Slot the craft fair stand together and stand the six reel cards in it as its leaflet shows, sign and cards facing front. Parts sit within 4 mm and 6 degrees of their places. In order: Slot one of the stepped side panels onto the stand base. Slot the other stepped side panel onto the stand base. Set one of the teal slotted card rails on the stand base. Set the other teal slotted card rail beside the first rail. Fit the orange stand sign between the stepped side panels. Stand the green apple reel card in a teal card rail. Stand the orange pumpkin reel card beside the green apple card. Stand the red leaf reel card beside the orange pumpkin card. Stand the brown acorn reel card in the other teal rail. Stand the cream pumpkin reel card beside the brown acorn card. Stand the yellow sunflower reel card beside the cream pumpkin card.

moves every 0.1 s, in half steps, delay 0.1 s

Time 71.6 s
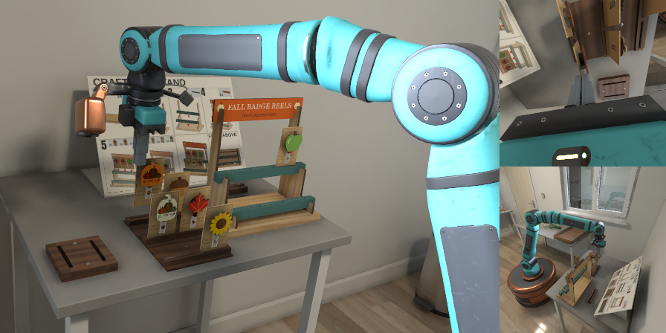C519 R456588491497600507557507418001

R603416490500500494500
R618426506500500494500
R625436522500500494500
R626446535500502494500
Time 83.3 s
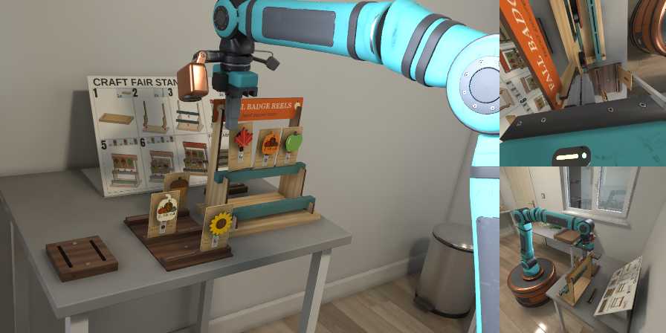C519 R498573515505600504556501417001

R507500503494500509500
R509502504494500509500
R511504504494500509500
R511504504494500509500
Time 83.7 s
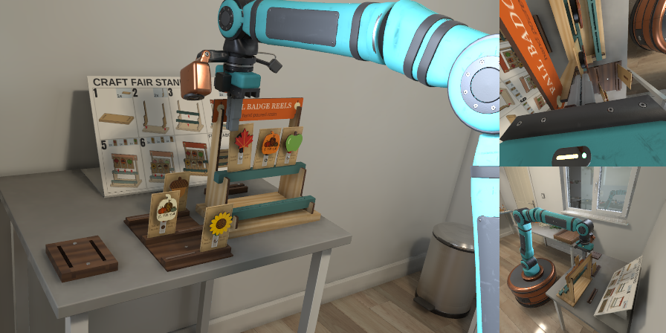C519 R499574516501600502556501417001

R511506504495500507500
R507506503
R504506501499500504500
hold
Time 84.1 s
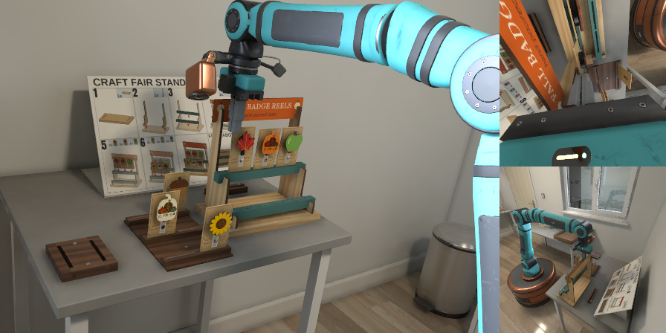C519 R500575517498600499556500417001

hold
hold
R503498499500500500517
hold
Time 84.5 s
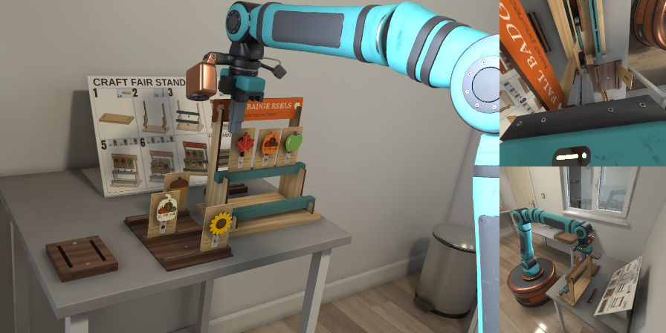C519 R500576517497600499556500417001

hold
hold
R503494499
R501484498
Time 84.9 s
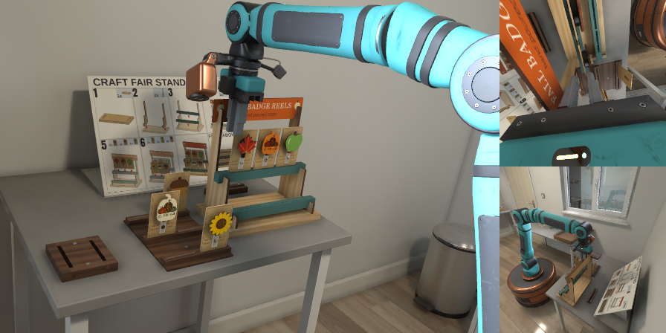C519 R500576517497600499556500417018

R501472496
R500470489
R495476481
R476488462
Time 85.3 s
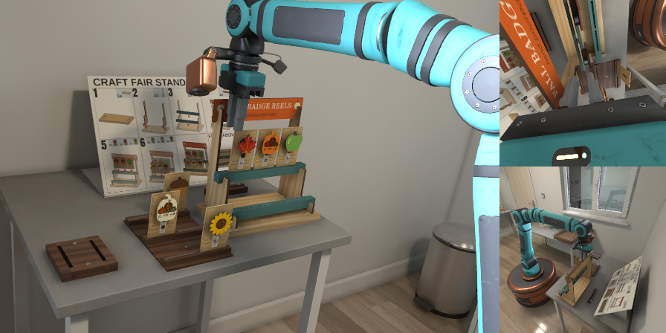C519 R500573516497600499556500417018

R454502447
R429520439504498501500
R413536443
R401554456506498500500
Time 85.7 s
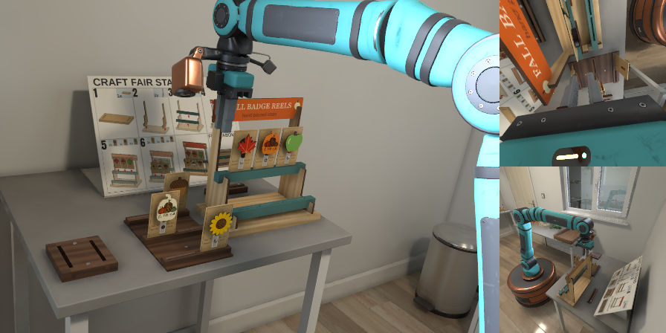C519 R492574509497600500556501417018

R398568470508500501500
R402580487508500501500
R409588500507500503500
R425592509
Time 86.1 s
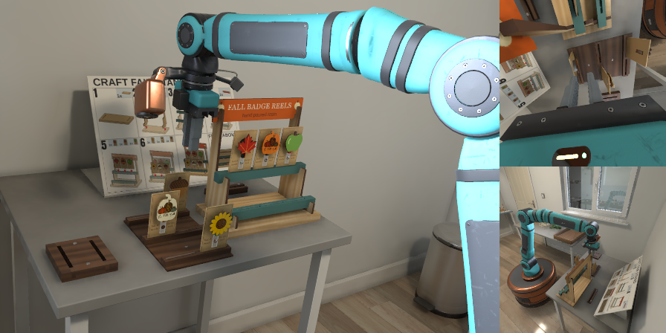C519 R474587505497600504556505418018

R446590511506498502500
R469576507
R486558503
R496532500501500503500
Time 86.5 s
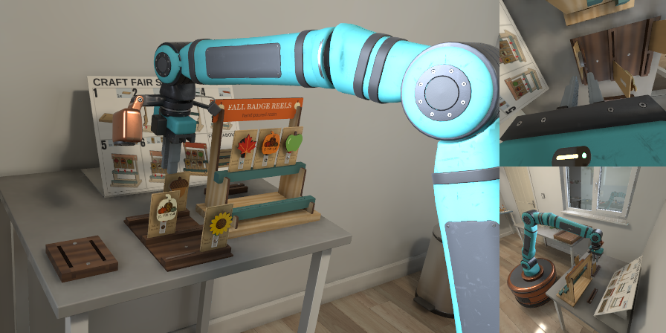C519 R467599506497600506557507418018

hold
hold
hold
R503498499
hold
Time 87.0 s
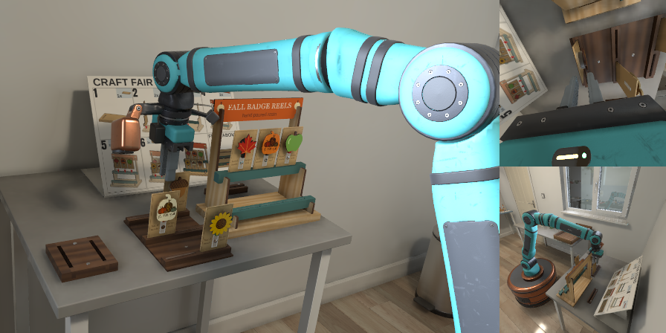C519 R467603506496600506557507418018

R503498499500500500482
R503496499
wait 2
R503494499
R503478497
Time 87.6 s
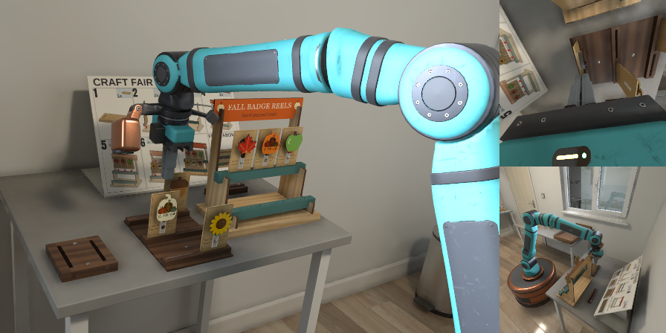C519 R467603506496600506557507418001

R507458494
R518438481
R535432467
R564432448
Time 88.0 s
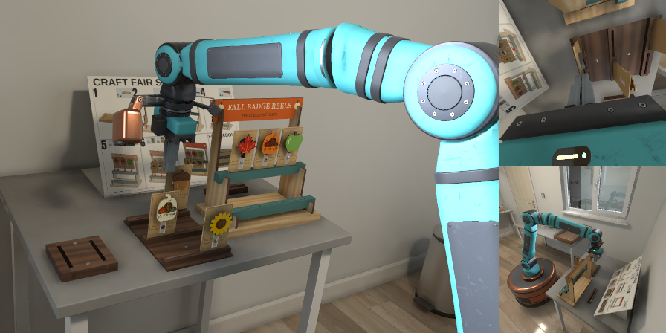C519 R468597505496600506557507418001

R592436438501500498500
R619444440500500496500
R634454450500500494500
R646464470499500491500
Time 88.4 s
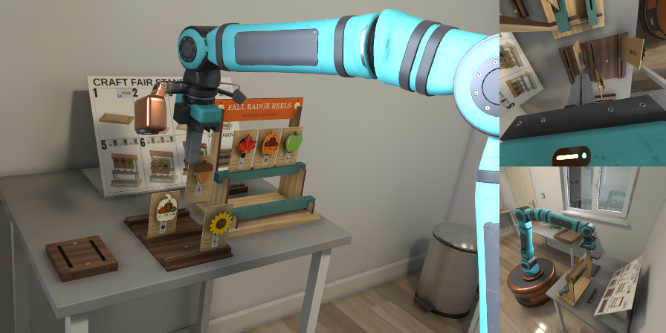C519 R482587496497600507557507418001

R649472489499502491500
R651480515500502489500
R647486537500502489500
R639492562501500487500
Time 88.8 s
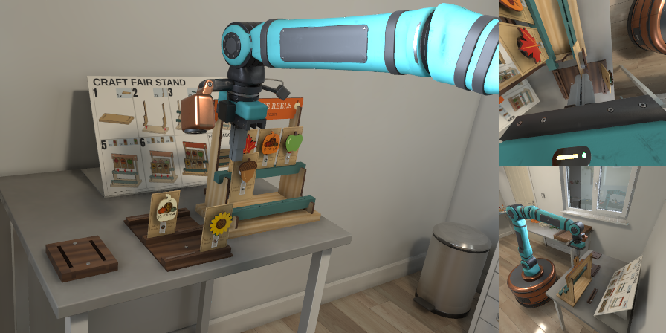C519 R505583495502600506557504418001

R629498582500500489500
R615504600500500489500
R600510611
R579518609500502494500
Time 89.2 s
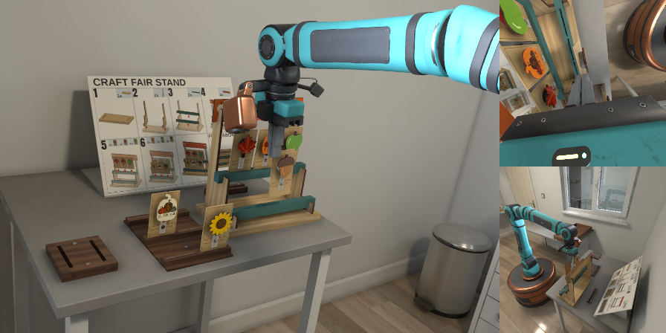C519 R527583510507600506557501418001

R558522597
R536526566
R521528539501500498500
R509520516
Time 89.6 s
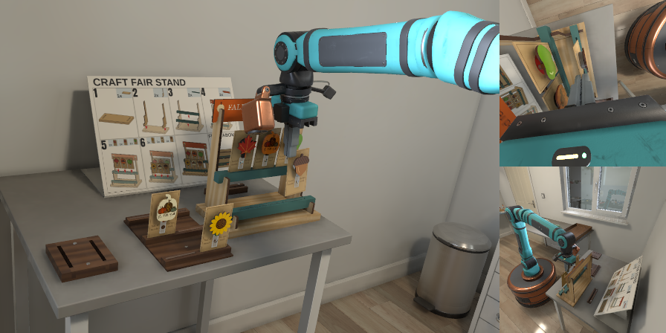C519 R534587522509599506556500417001

hold
hold
hold
hold
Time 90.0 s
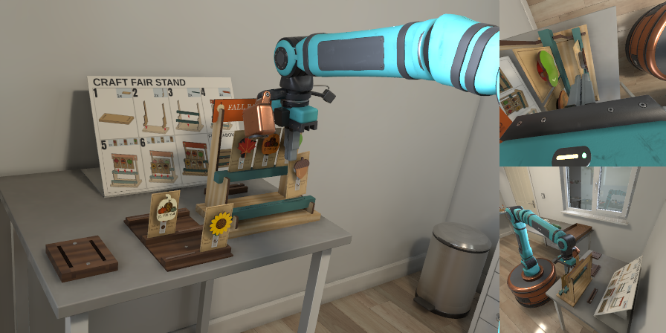C519 R534589524509599506557500418001

hold
R503502499
R502508501
R502510501499500502500
R501508498497500503500
R503504499496500505500
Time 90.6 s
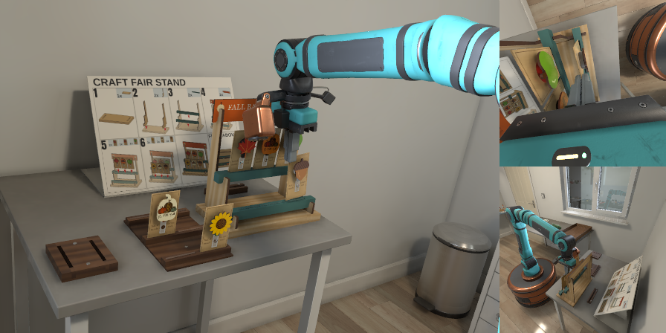C519 R534590524509599506557500418001

R504502500495500507500
R507504503494500509500
R509504504494500510500
R509506504494500510500
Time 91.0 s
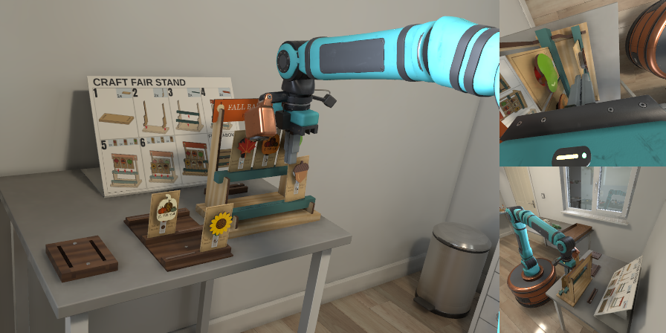C519 R535591524506600504557500418001

R509506504494500509500
R507506503
R506506502499500504500
hold
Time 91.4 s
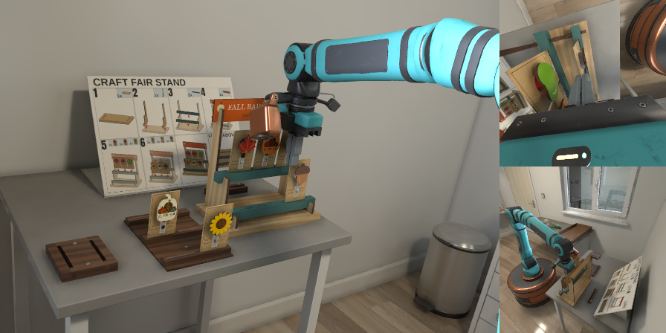C519 R536593525501600500557500418001

hold
hold
R501498498500500500517
hold
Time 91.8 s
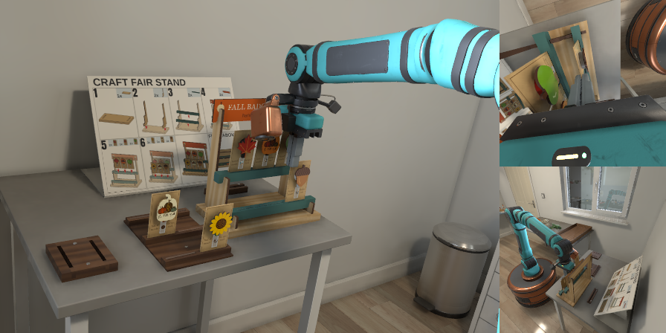C519 R536594525500600500557500418001

hold
hold
hold
R501484498
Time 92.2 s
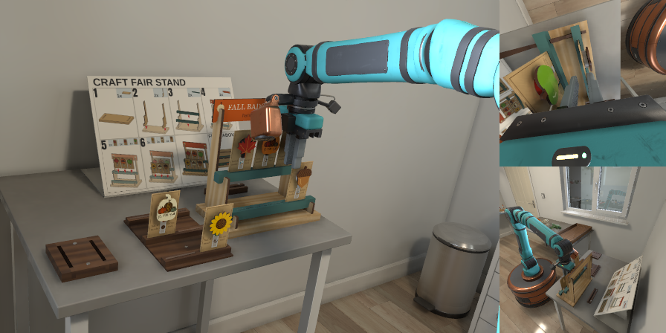C519 R536594525500600500557500418018

R499470497
R490458487
R476454473
R451460450502500501500
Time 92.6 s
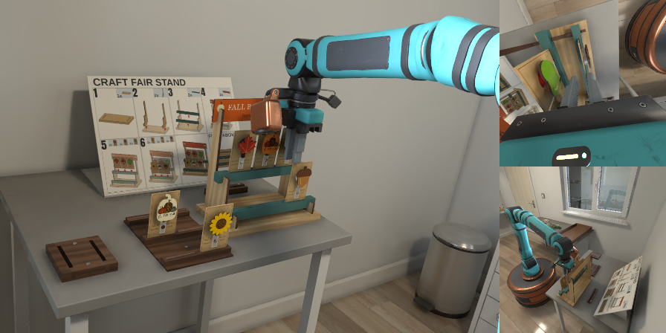C519 R534589524500600500556500417018

R426470432
R407484420503500503500
R393494416
R388504419503498503500
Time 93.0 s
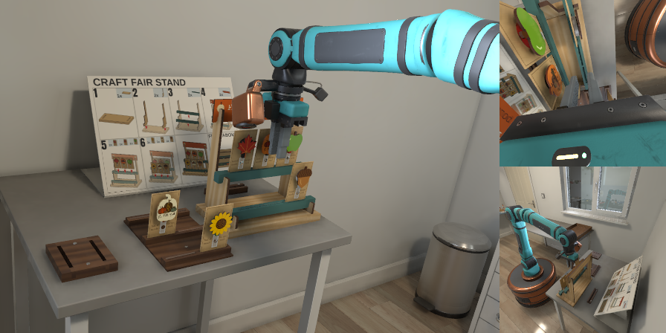C519 R523586514500600501557501418018

R385510422
R382514425503500503500
R381516426503500503500
R380516428503500503500
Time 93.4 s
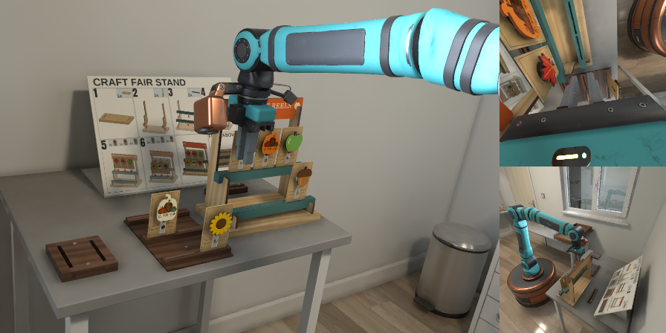C519 R505587502499600503557503418018

R380518428503500503500
R380518428
R382520429503500503500
R385524428
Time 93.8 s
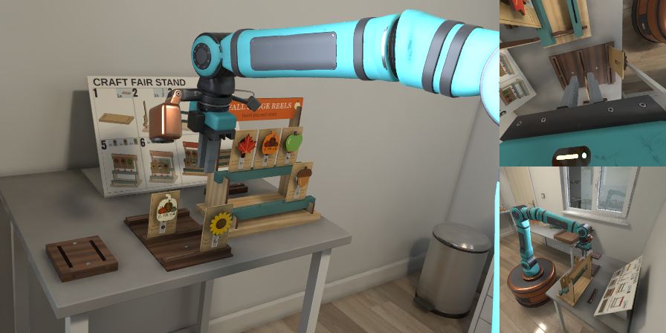C519 R485590491498600505557505418018

R391528428502500505500
R408536439
R432542454
R460546471
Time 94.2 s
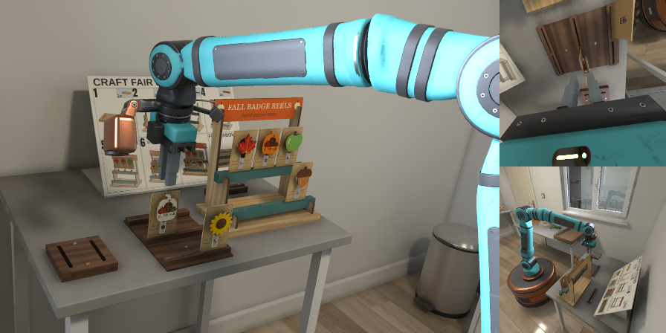C519 R468595480497600506557507418018

R482544486
R494532493
hold
R501504498
